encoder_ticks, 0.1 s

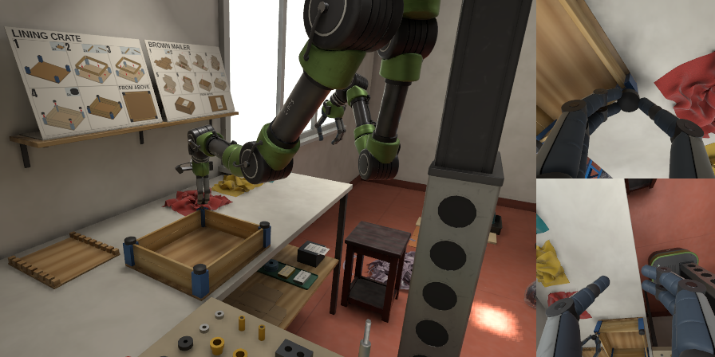R joints 50 4 135 30 -102 153, 376 -474 288, 8 -1 -100, -99 11 -8, 44, tips 0 -31 146, 12 30 146, -12 30 146. L joints -22 32 64 11 -61 162, 656 -34 109, -5 4 -100, 78 -62 -6, 22, tips 0 25 144, 12 -13 146, -12 -13 146. Torso joints 679. Base. Camera -120 807 553, 49 -81 -31, -85 -52 2
2616,2098,3586,2390,888,3785,44,0,-31,146,12,30,146,-12,30,146,1793,2407,2779,2172,1356,3886,22,0,25,144,12,-13,146,-12,-13,146,679,0,0,2048

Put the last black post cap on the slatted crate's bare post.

2616,2098,3586,2390,888,3785,44,0,-31,146,12,30,147,-12,30,147,1795,2400,2776,2174,1366,3882,7,0,-3,132,12,6,136,-12,9,135,679,0,0,2048
